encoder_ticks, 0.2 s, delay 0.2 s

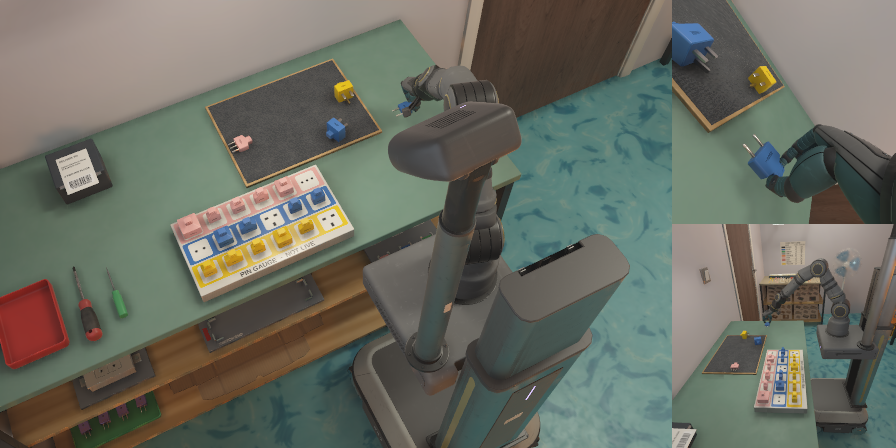R joints 18 26 -2 110 41 9 -61, 531 -142 62, 0 -14 -99, 100 0 0, 6, tips 13 26 104, 13 52 105, 5 37 54. Torso joints 485. Base. Camera -456 517 1415, 48 -21 -85, -44 -90 -3
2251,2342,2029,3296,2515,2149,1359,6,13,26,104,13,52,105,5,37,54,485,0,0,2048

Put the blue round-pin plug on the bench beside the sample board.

2337,2390,2126,3297,2537,2091,1304,0,14,37,101,15,41,101,5,37,54,485,0,0,2048
